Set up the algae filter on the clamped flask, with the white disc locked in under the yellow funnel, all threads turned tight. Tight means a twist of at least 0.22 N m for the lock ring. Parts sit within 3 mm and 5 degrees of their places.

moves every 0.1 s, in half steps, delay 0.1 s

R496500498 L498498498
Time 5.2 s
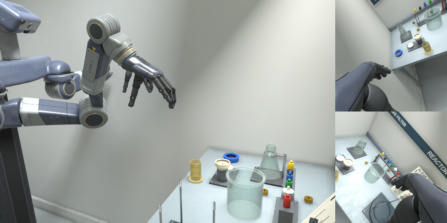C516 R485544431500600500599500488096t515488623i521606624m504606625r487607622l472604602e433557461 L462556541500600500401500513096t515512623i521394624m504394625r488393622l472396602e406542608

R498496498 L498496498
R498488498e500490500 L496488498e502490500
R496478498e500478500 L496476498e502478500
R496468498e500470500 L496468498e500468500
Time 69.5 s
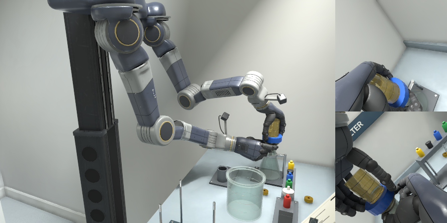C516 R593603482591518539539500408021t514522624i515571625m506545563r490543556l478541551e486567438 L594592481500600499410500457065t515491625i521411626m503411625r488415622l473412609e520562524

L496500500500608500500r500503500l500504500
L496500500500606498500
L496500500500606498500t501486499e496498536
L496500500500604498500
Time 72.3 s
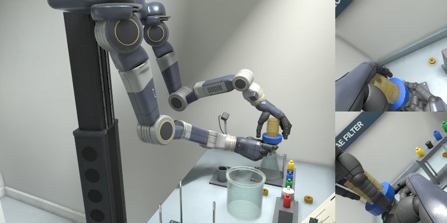C516 R593603482591518539539500408021t514522624i515571625m506545563r490543556l478541551e486567438 L594592482500600499400500509080t515501625i521406626m504405626r488405622l473405607e511566534

L502500498502392500500
L502498500502392500500
L500498498502400500500
L498498498502414502500
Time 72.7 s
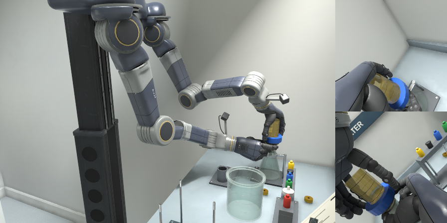C516 R593603482591518539539500408021t514522624i515571625m506545563r490543556l478541551e486567438 L595593482501600499424500435080t515501625i521406626m504405626r488405622l473405607e521562524

L498496498502438502500t500494500i500506500m500507500r500507500l500507502
L498498498500466500500t500489500i500510500m500511500r500511500l500511502
L498500500500500500500i500510500m500511500r500511500l500506501
L498500500500540500500t500502500i500498500m500500499r500503500l500500499
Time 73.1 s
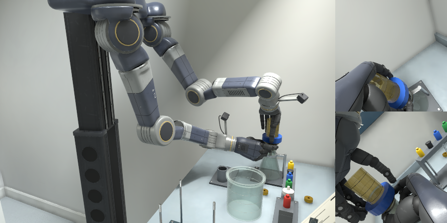C516 R593603482591518539539500408021t514522624i515571625m506545563r490543556l478541551e486567438 L595592481501600500454500411067t515494625i522412626m504412626r488413622l473415610e528555513

L496502498500572500500t500499500i499499500m500499499
L494502496500594500500t500492500i499502500m501500499e456536570
L494500498500606500500t501486500i499507500m501503500
L494500498500610500500i500506500
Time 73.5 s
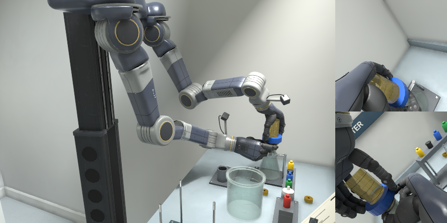C516 R593603482591518539539500408021t514522624i515571625m506545563r490543556l478541551e486567438 L594593481500600500413500450065t515491625i521412626m504411625r488414622l473413609e522561523

L496500500500608500500t500487499i500510500m500508500r500504500l500504500
L496500500500606500500
L496500500500606498500
L496500500500604498500
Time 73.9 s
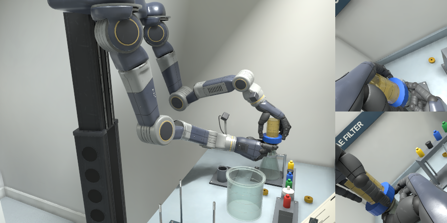C516 R593603482591518539539500408021t514522624i515571625m506545563r490543556l478541551e486567438 L594593481499600500404499529063t516491625i521413626m504412625r488418622l473417609e511566534

L496500500500604500500t500486499e536482538
L498500500500608500500
L498500502500610500500
L498500500500610500500
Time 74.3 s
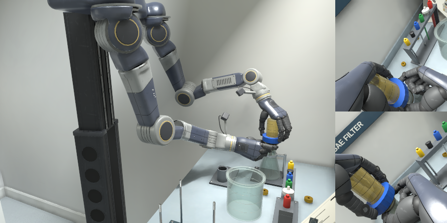C516 R593603482591518538539500408021t514522624i515571625m506545563r490543556l478541551e486567438 L593593482500600501454500589063t516492625i521414626m504413625r488418622l473417609e517563542

L498500500500612500500
L500500500500612502500
L500498498500606502500t498485499i500507500
L498498498500592500500
